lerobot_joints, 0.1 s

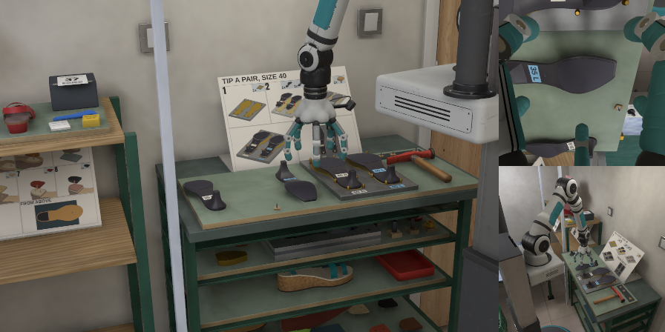R joints -19 41 118 -1 21 -92, 482 142 126, 1 -1 -100, -38 93 -1, 128, tips 0 -73 147, 68 -22 147, 42 58 147, -42 58 147, -68 -22 147. Torso joints 882. Base. Camera -843 1060 665, 83 -45 -34, -49 -87 -3
{"j1.pos": -18.6, "j2.pos": 40.6, "j3.pos": 118.2, "j4.pos": -1.1, "j5.pos": 20.8, "j6.pos": -92.4, "grip.pos": 81, "thumb_x.pos": 0.0, "thumb_y.pos": -72.5, "thumb_z.pos": 147.0, "index_x.pos": 68.2, "index_y.pos": -22.0, "index_z.pos": 147.0, "middle_x.pos": 41.9, "middle_y.pos": 57.7, "middle_z.pos": 147.1, "ring_x.pos": -42.1, "ring_y.pos": 58.1, "ring_z.pos": 147.1, "little_x.pos": -68.3, "little_y.pos": -22.2, "little_z.pos": 146.8, "t1.pos": 882.0, "forward.pos": 0.0, "left.pos": 0.0, "turn_left.pos": 0.0}

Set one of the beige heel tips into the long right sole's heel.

{"j1.pos": -25.2, "j2.pos": 42.6, "j3.pos": 116.6, "j4.pos": 0.9, "j5.pos": 20.6, "j6.pos": -104.2, "grip.pos": 71, "thumb_x.pos": 0.0, "thumb_y.pos": -66.9, "thumb_z.pos": 147.0, "index_x.pos": 58.2, "index_y.pos": -19.0, "index_z.pos": 147.0, "middle_x.pos": 35.9, "middle_y.pos": 49.2, "middle_z.pos": 147.1, "ring_x.pos": -36.1, "ring_y.pos": 50.1, "ring_z.pos": 147.1, "little_x.pos": -57.4, "little_y.pos": -18.7, "little_z.pos": 146.8, "t1.pos": 882.1, "forward.pos": 0.0, "left.pos": -0.1, "turn_left.pos": 0.0}
